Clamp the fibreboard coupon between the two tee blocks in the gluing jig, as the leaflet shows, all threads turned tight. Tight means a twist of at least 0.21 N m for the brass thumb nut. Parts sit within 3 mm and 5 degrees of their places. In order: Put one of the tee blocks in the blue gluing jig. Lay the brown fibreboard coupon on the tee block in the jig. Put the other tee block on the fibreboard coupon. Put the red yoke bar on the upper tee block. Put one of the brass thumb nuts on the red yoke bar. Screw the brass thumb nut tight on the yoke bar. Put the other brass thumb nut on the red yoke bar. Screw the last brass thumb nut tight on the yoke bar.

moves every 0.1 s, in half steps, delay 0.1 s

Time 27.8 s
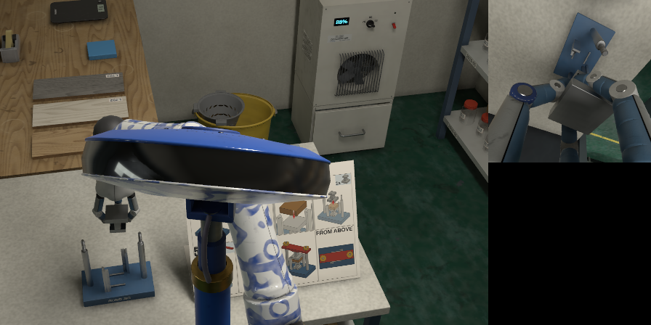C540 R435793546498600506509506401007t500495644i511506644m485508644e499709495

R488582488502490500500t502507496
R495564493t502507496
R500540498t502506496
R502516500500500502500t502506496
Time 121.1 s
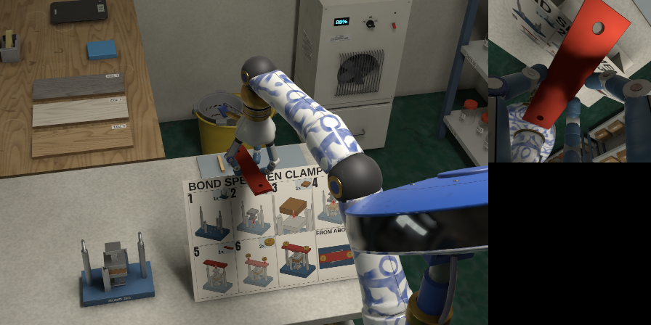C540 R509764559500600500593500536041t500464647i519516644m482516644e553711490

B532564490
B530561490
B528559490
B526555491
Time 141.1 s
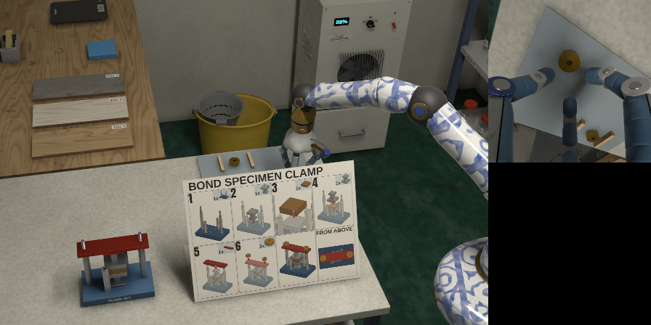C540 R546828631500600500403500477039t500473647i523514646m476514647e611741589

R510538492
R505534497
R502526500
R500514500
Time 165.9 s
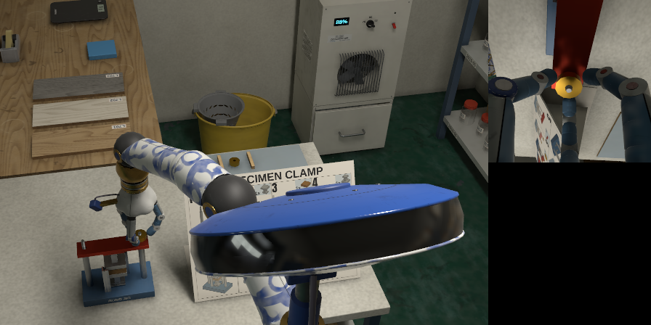C540 R447801542500600500509500600034t500475646i522513647m478512647e498718482

R502500500500378500500
R502500500500380500500
R500500500502380498500
R498500500502380498500
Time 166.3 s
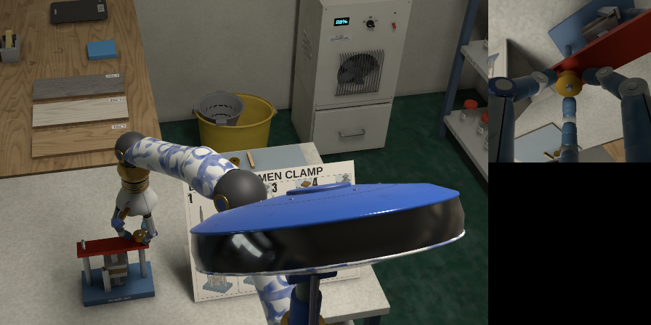C540 R447801542500600500429500570034t500475646i522513647m478512647e502718486

R500500498500380500500
R502500500500380500500
R502500500502380498500
R500500500502378498500
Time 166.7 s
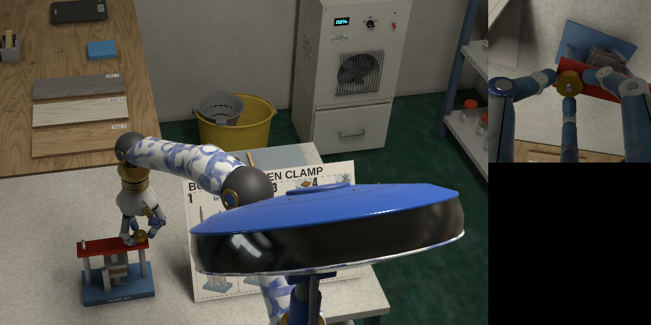C540 R447801542500600500400500490034t500475646i522513647m478512647e506719489

R500500498502378500500
R500500500502380500500
R500500500502380498500
R500500500502380498500t500502500i497498500m503499500
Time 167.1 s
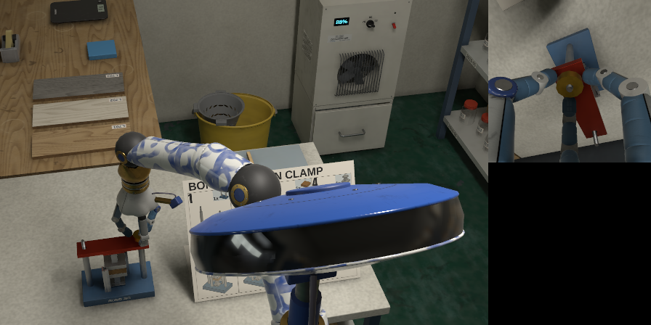C540 R447801542500600500444500417034t500475646i522513647m478512647e509721493

R500500500502380500500t500505500i495497500m505498500
R502500498500388500500i495497500m505497500
R502500500500428500500t500505500i499499499m505497499
R500500500500472500500t500502499i496497498m504498498
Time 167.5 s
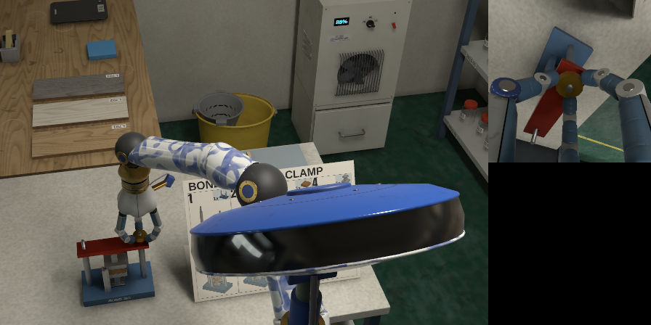C540 R447801542500600500526500403028t500478647i519512648m481511647e512723496

Rt500505497i492494496m508496496
Rt500506497i491494496m509496496
R498500500500500500500i492495496
hold
R498498500500526500500i492496497
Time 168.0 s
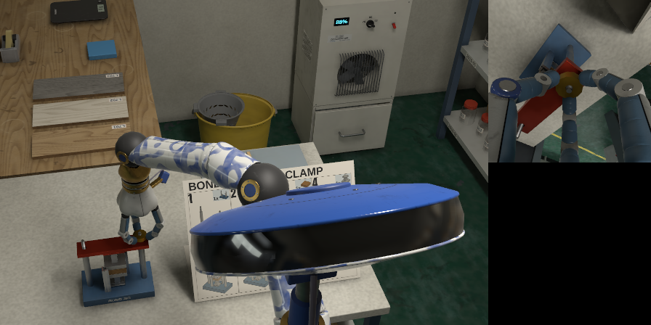C540 R447801542500600500538500407026t500479646i518510647m482510647e513724497

R498498500500572500500i491495496m509495496e495494493
R500498500500608500500t500507497i489495495m509494495
R500498500498620502500t500508497i487495495m510492495
R498498500498622502500
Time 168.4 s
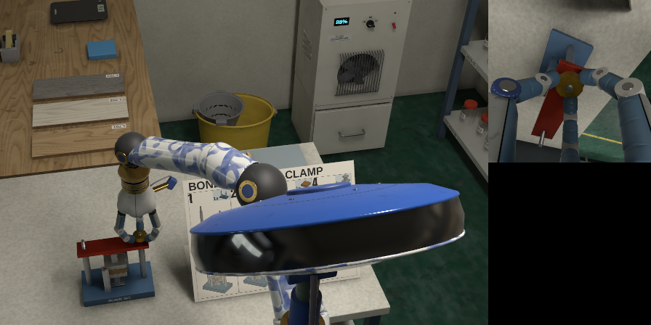C540 R447801542500600500495500400026t500479646i519510647m483511646e511723496

R498498500498622502500i487496495
R498498500498622500500m509493495
R498498500498620500500
R498498502498620502500
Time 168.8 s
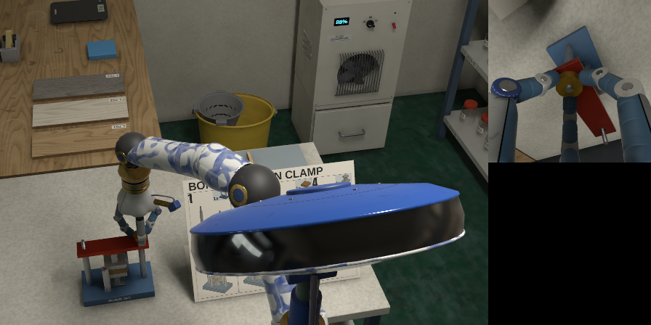C540 R447801542500600500419500441026t500479646i519510647m483510646e508720492

R498498502498620502500
R498498502498620502500
R498498502498622500500
R498498502500622500500
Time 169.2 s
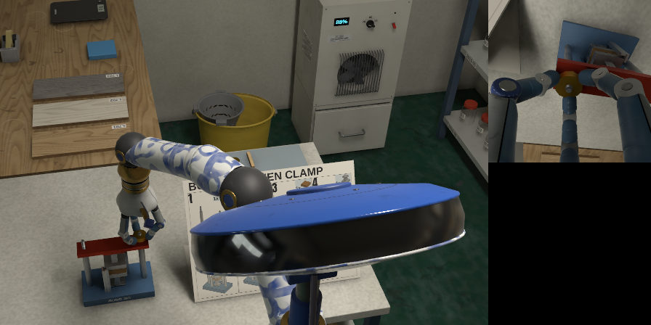C540 R447801542500600500403500524026t500478646i518509647m482510646e504719488

R498498502500620502500
R500498502500620502500i488498495
R500498502498622502500
R500498502498622502500
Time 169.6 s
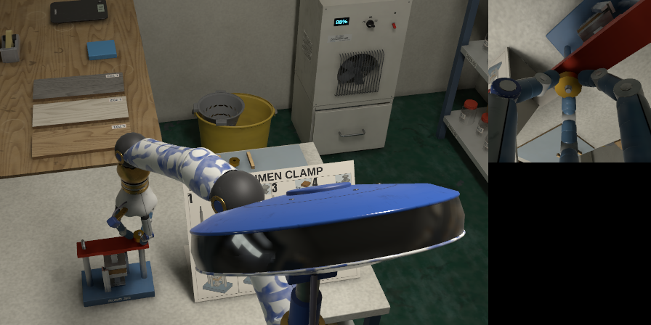C540 R447801542500600500456500590026t500478646i517510647m481510647e500718484

R500498502500620502500
R500498500500620502500
R500498500498620502500i490496495
R500498500498622502500
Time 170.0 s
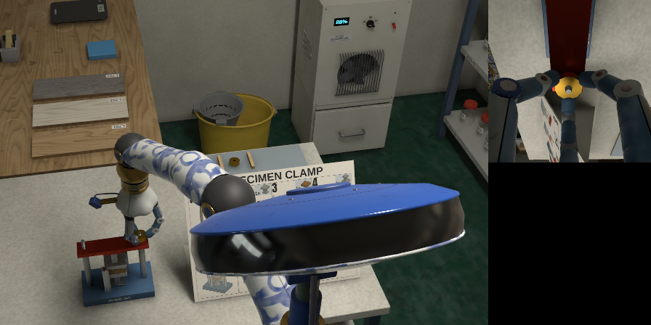C540 R447801542500600500541500591026t500479646i517511647m481510647e497717481

R500498500498622502500
R500498500500620502500e486502489
R498498500500620500500
R500496500498620500500t500503499i495497498m506496498
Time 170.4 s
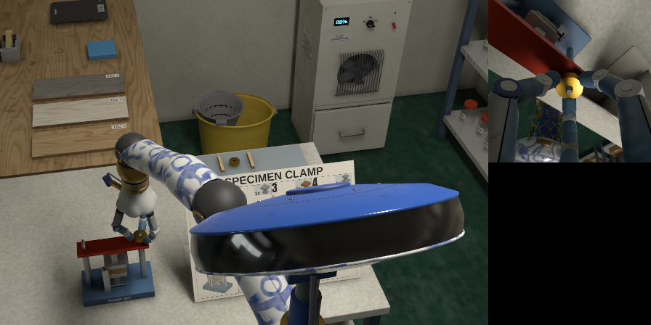C540 R447801542500600500597500526026t500480646i517511647m481511647e493718478

R498498500498620502500t500499500i500499500m500499500
R498498500500596502500i501500500m499500500
R498498500500548500500t500498500i500501500m498500500
R500500500500514500500t500497500i500501499m498500499
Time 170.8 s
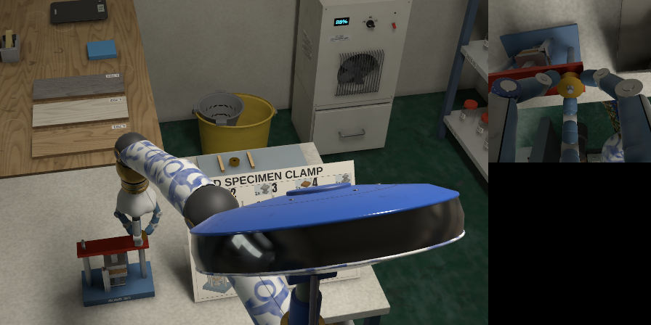C540 R447801542500600500585500448029t500479646i520512648m480512647e489719475

Rt500497500i500502499m498500499
Rm498500499
R500498498500472500500m499500500
R500500498500426498500
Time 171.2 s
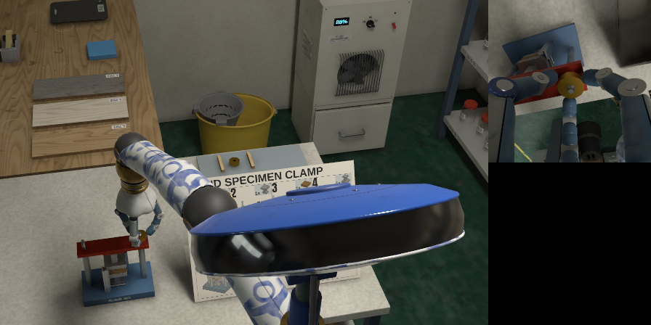C540 R447801542500600500582500443033t500476646i521513647m478513646e489719475

R500500500502392498500
R500498500502380498500i501500500
R502498500502378500500t500499500i501499500
R502500500500378500500m501500500
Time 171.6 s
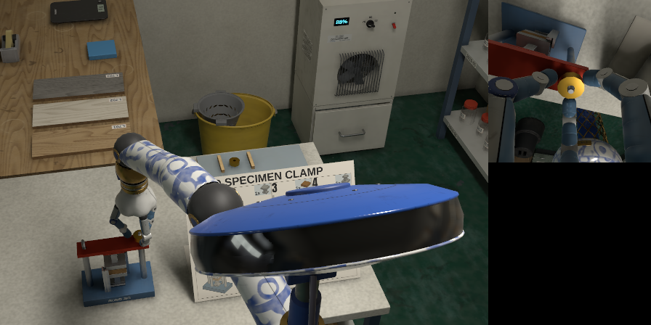C540 R447801542500600500600500506034t500476646i521514647m477513647e492718477

R500500500500380498500i501499500
R500500498502380498500
R500500498502378500500
R502500500502378500500
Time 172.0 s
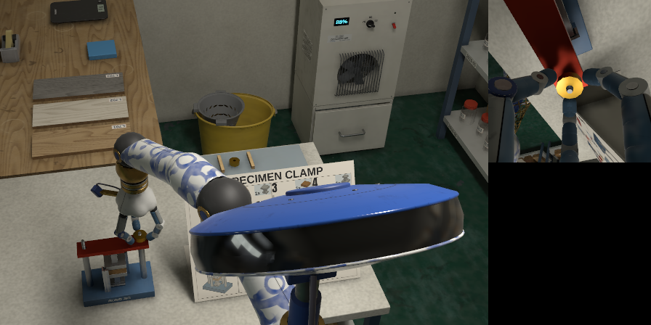C540 R447801542500600500559500581035t500475646i522513647m478513647e496718480

R502500500502378498500
R500500500502380498500
R500498500502380498500
R500500500500378498500
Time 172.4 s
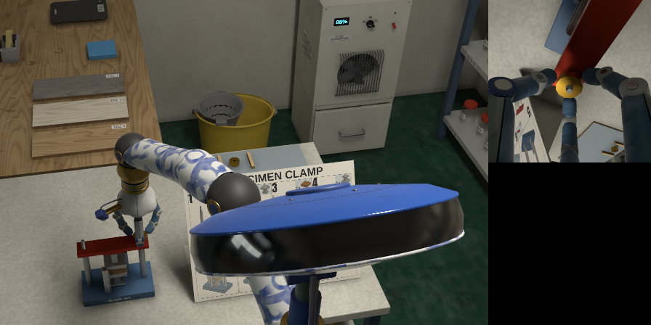C540 R447801542500600500475500597035t500475646i522513647m478513646e500718483

R500500498500378498500e522504523
R500500500502380500500
R502500500502380500500
R502500500502378498500
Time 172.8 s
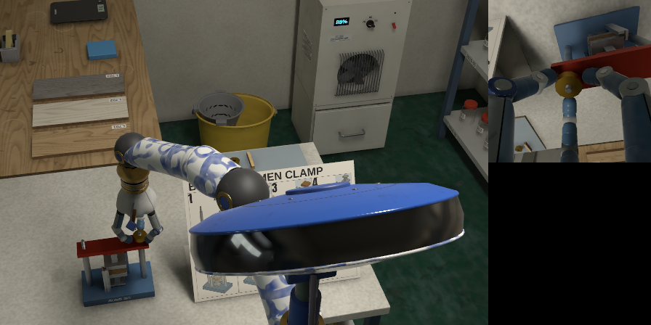C540 R447801542500600500409500542035t500475646i522513647m478513646e504718487

R500500500502378498500
R500500500502380500500
R500500498502380500500
R500500498502378498500
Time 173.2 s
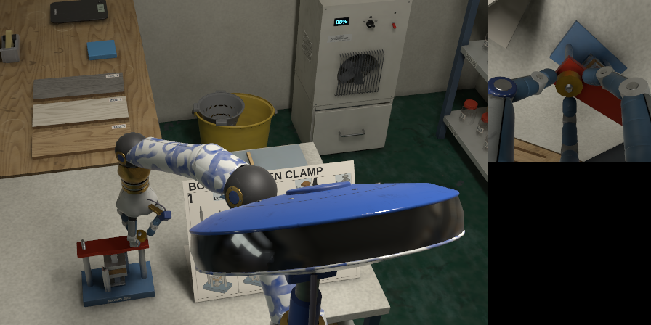C540 R447801542500600500410500457035t500475646i522513647m478513646e507719491

R500500500502378498500
R500500500502378498500
R502500500502378500500t500504500i495497500m504498500
R500500498502380500500
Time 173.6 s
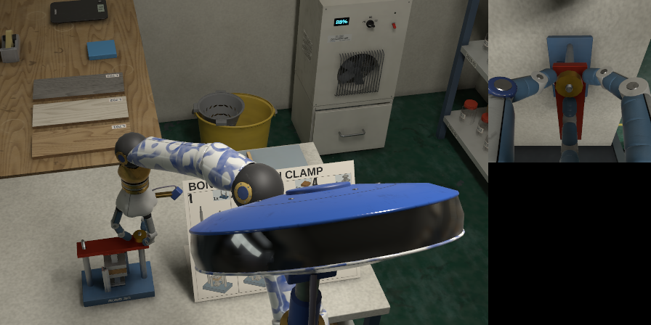C540 R447801542500600500477500403035t500475646i522513647m478513646e511722494

R500500500502406500500t500504500i495497500m504498500
R500500500500452500500t500499500i499500500m504497500
Rt500502499i497497498m502499499
Rt500505498i493494496m506497497
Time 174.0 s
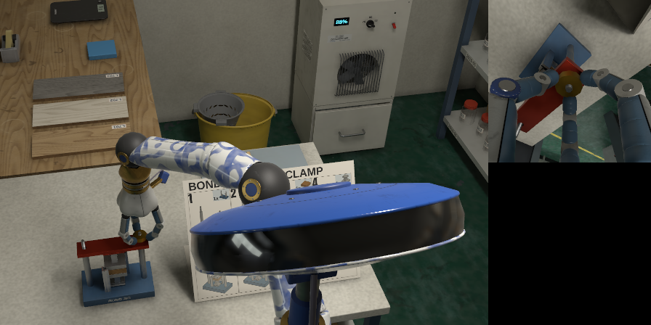C540 R447801542500600500540500408028t500477647i519512648m482511647e513724497

Rt500507497i491493495m507496496
R500500500500526500500i492494496
R498498500500572500500t500506498
R498498500498608500500e489492486
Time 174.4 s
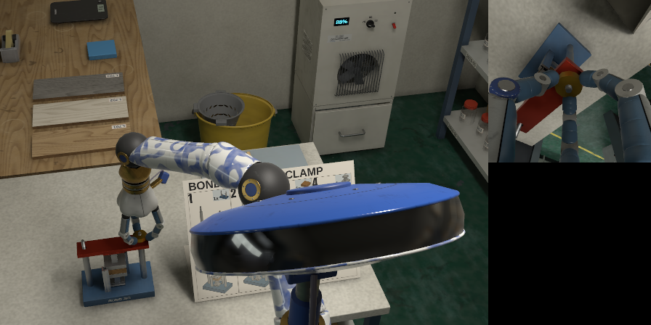C540 R447801542500600500534500406026t500478646i518511646m483511646e513723497

R498498502498620502500t500506498i491494496
R498498502498622502500t500508498i490494496m507495497
R500498502498622500500t500508497i488493495m508493496
R500498502498622500500t500509497i487493494
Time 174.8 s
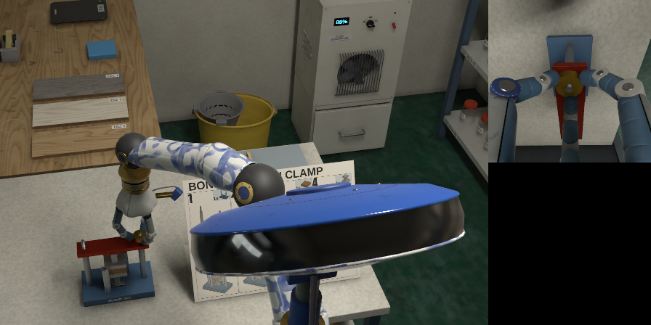C540 R447801542499600500455500411026t500478646i519510647m484511646e510721494

R500498502500622500500
R500498502500622502500
R500498502498622502500
R500498502498622502500
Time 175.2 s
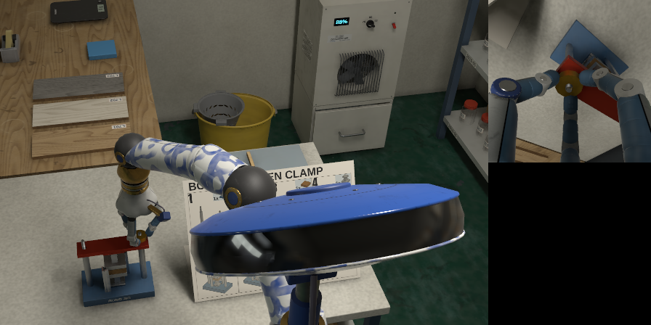C540 R447801542500600501402500479025t500478647i518510647m484511646e506719489

R500498502498622502500
R500498502498620502500
R500498502498620502500
R500498502500622502500
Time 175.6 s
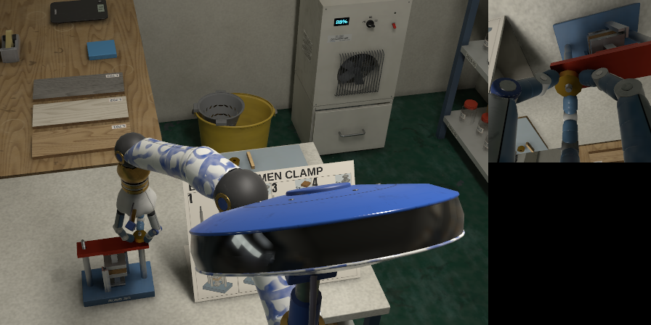C540 R447801542500600500422500562025t500478647i518510647m484510646e502718486

R502498502500622502500
R502498500498622502500t500509496i488495495m507493496
R500498500498622502500
R500498500500622502500
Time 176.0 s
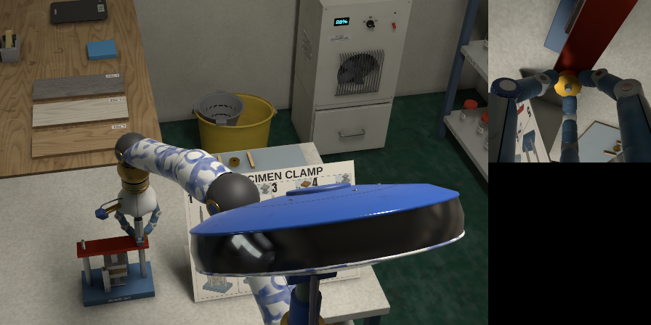C540 R448801543500600500498500600025t500478647i517510647m483510646e498718483

R500498500500620502500i490493495
R500498500498620502500e488500489
R500498498498622502500
R498498498498622502500
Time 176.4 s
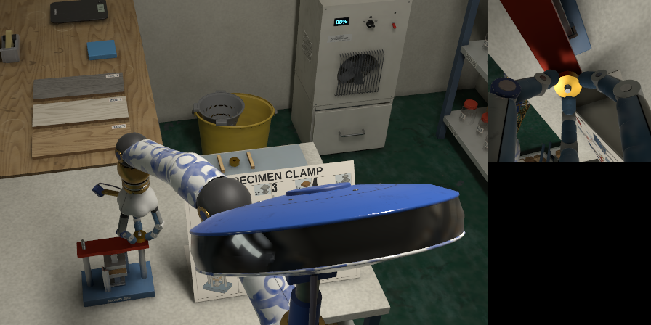C540 R448801543500600500576500565025t500478647i516511647m482509646e495718480

R498498498498622502500
R496498499498622502500t500505498i495496498m505497498
R496498499498622502500t500499500i500499500m500499500
R496498499500594500500i501500500m499499500
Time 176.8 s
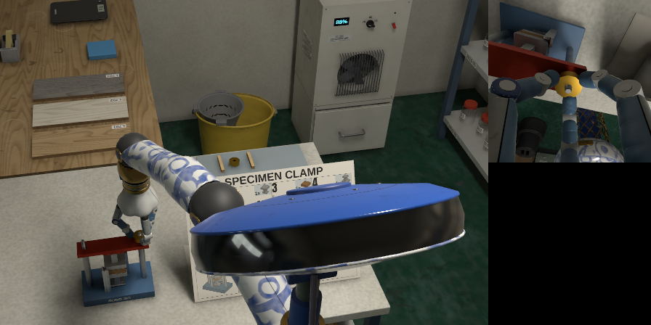C540 R448801542500600500598500482026t500478646i517511647m482511646e491718477

R498500500500548500500t500497500i501500499m498498499
Rt500497500i501501499m498498499
R500500500t500497500m498499499
Rt500499500
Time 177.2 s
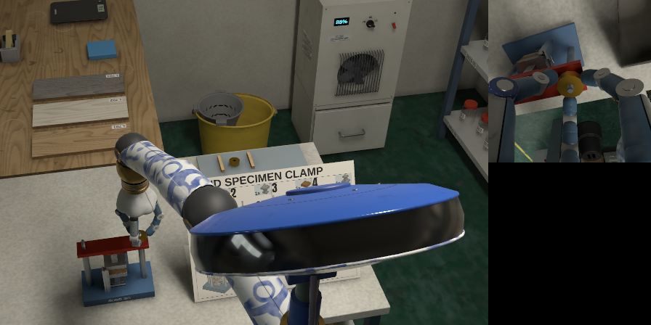C540 R448801542500600500582500442031t500476646i520512647m479512646e489719475

R500500498500472500500
R500500500500426498500
R500500500502392498500
R500500500502380498500
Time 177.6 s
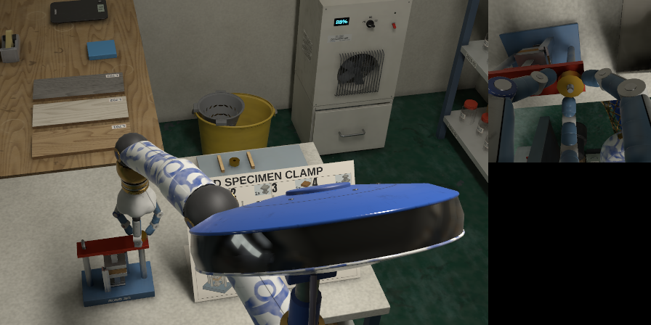C540 R447801542500600500593500463033t500475646i520513647m478511646e490718476

R500498500502378498500i502501500
R502498500502378498500i502500500m500501500
R500500500502378498500
R500500500500378498500m500501501
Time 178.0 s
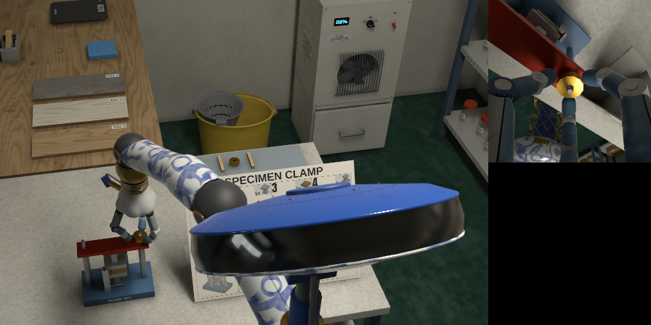C540 R447801542500600501588499548034t500475646i521513647m478512646e494718478

R500500500500378498500
R502500500500378500500
R502500500500378500500
R500500500502378498500
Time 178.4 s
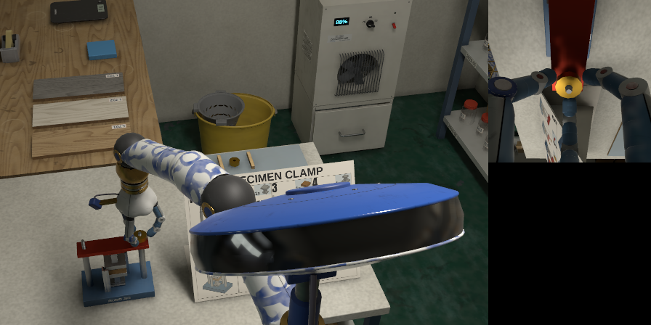C540 R447801542500600500518500598035t500475646i522513647m478513647e498718482

R500500500502378498500
R500500500502378498500e522504521
R502500500500378500500
R502500500500378500500
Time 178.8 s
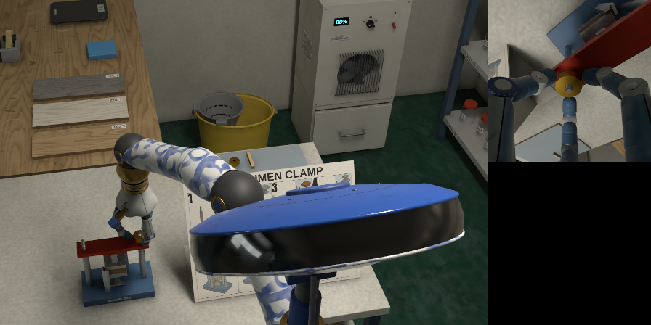C540 R447801542500600501435500576035t500475646i522513647m478513647e502718485

R500498500502378498500
R500500500502378498500
R500500500502378498500
R500500500500378498500
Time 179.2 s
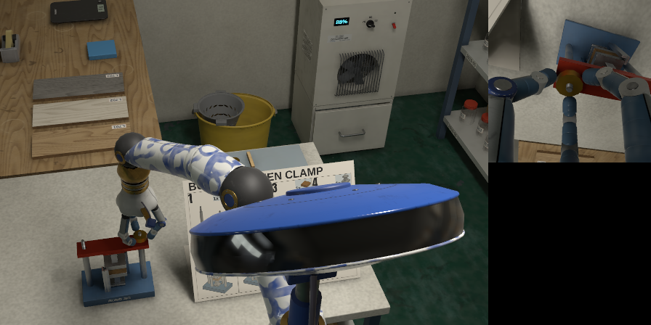C540 R447801542500600500400500497035t500475646i522513647m478513647e505719489

R500500498500378498500
R500500500502378500500
R502500500502378500500
R502500498502378500500
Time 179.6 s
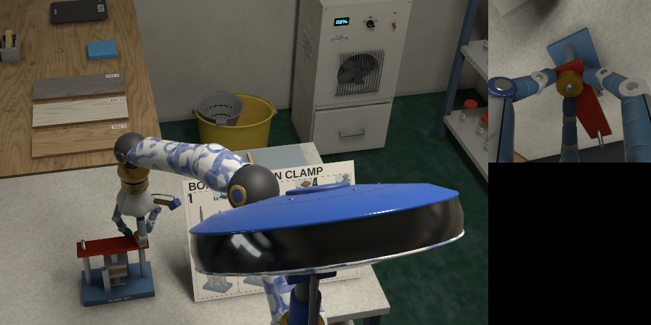C540 R447801542500600500439500421035t500475646i522513647m478513647e509721493

R500500498502378500500t500504500i495497500m505497500
R500500500502378500500
R500500500500404498500t500504500m505497500
R500500500500450500500i499499499m501500499
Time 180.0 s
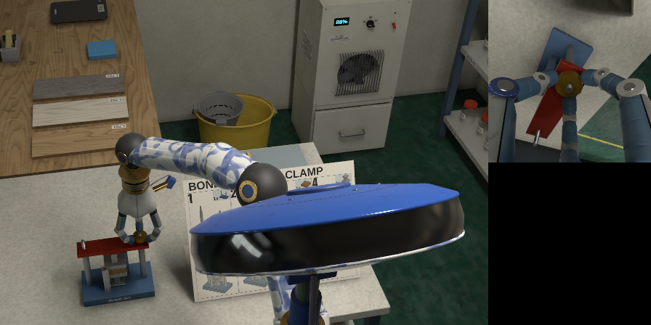C540 R447801542500600500523500403029t500477646i519511647m480511647e512723496

R500500500500486500500t500507497i491492495m510495495
Rt500512495i484488491m517491491
Rt500513494i483488490m518490490
R500500500500526500500m517490491
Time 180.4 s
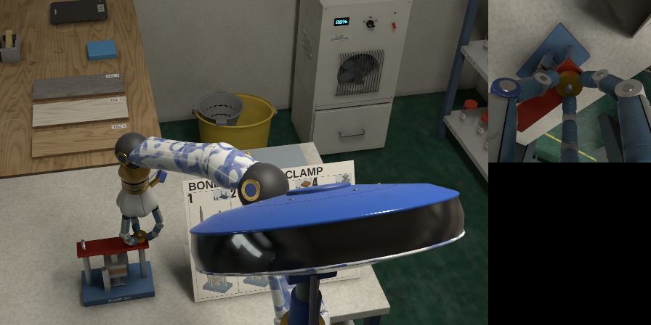C540 R447801542501600500544500410025t500479646i517511646m482510646e513724497

R500500502500570500500t500513494i484488491e495494493
R500498502498602502500
R500498502498614502500t500514493i481487489m518488489
R500498502498616500500t500516492i479486487m520486488
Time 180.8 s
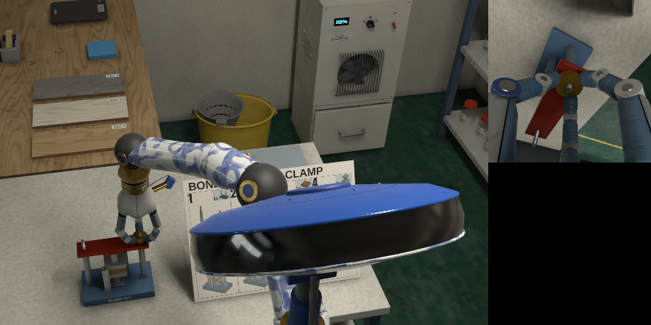C540 R447801542500600500503500400024t500479646i517510646m484511646e512723496

R500498502498616500500t500518491i476485485m522485486
R500498502498616502500m521485486
R500498502500616502500
R500498502500616502500
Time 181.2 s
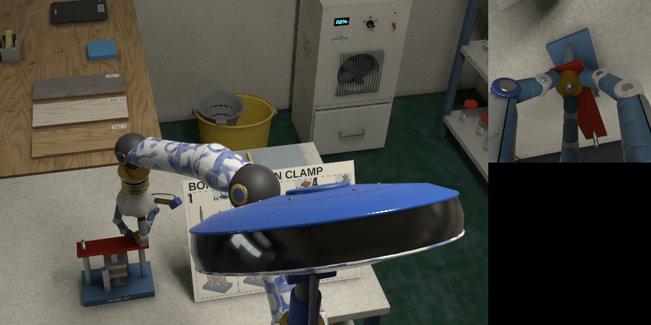C540 R447801542500600500428500431024t500479646i517510646m484511646e508721492

R500498502498616502500
R500498502498616502500
R500498500498614502500
R500498500498614502500i476486485m519484487
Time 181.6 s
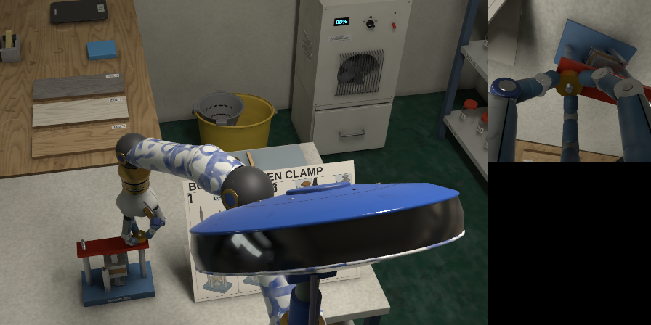C540 R447801542499600500400499508024t500479646i518510646m485511646e505719488

R500498500498616502500
R500498500498616502500
R500498500498616502500
R500496500498604502500
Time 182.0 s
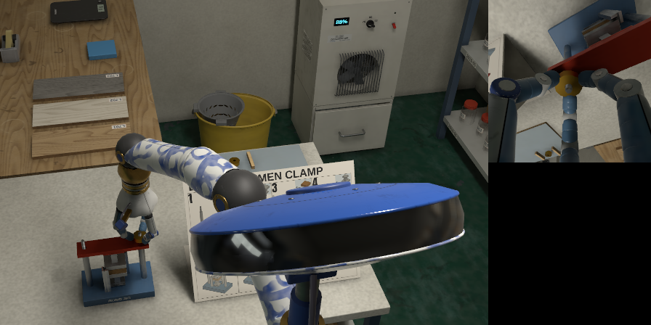C540 R447802542500600500439499579024t500479646i517510646m484510646e501718485

R500496500500582500500
R500496500500566500500
R498496500500560502500
R498496500500560502500
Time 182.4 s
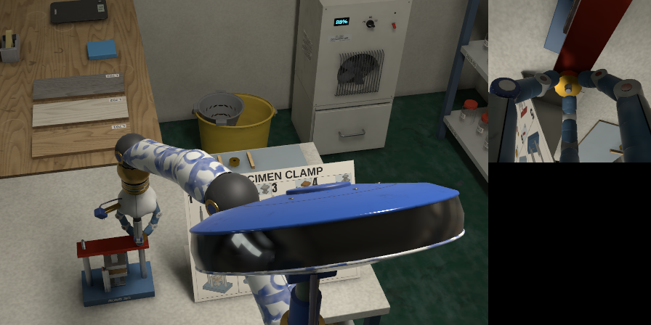C540 R448802543500600501498499600024t500479646i517510646m483509646e498718482

R498496500500560502500
R498496500500560502500
R498496500500560502500i479485486e497500495
R498496500500562500500
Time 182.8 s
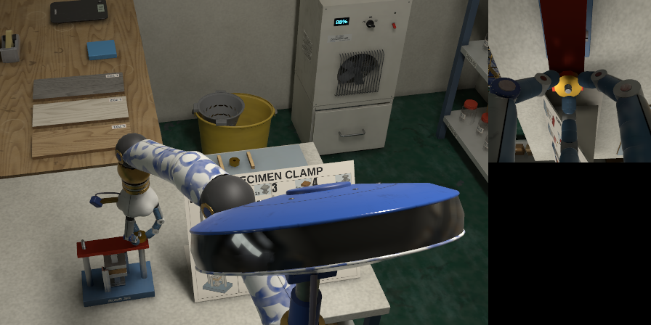C540 R448802543500600500541500591024t500479646i516510646m483509646e496717481

R498496500500562500500
R496496499500560502500
R496496499500560502500
R496496499500560502500
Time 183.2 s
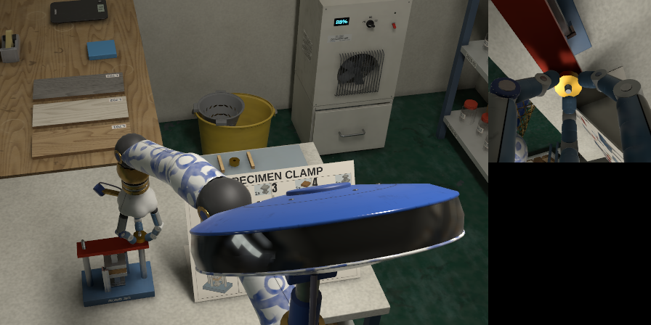C540 R448802542501600500576499564024t500479646i516510646m483509646e495718479

R496496499500560502500
R496496499500560502500
R496496499500560500500
R496496501500560500500m520483487
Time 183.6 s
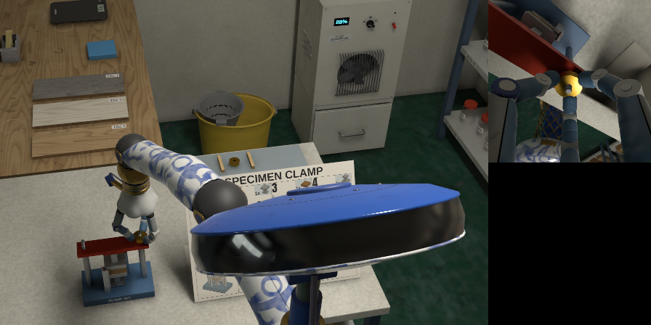C540 R448802542500600500597500526024t500479646i517510646m484510646e493718478

R496496501500560502500
R496496501500562502500
R496496501500562502500i476487485m518480487
R495496503502552502500
